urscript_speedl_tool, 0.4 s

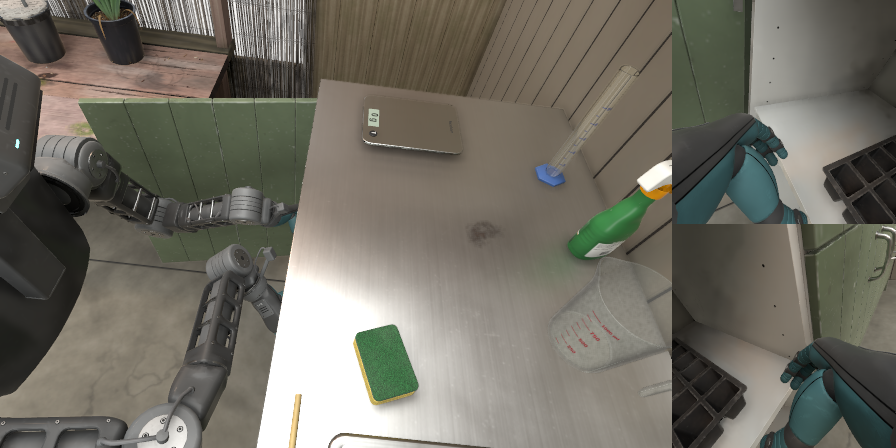R 1 870 373, 61 73 32, 28 18 -94, 65, tips 15 7 124, 21 87 126, 4 86 125, -12 87 121. L 14 854 582, 59 74 -33, -28 -20 -94, 65, tips 15 -7 124, 21 -87 125, 4 -86 125, -12 -87 121. Base. Camera 1479, 7 80 59, 100 -9 0

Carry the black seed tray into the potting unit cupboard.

halt
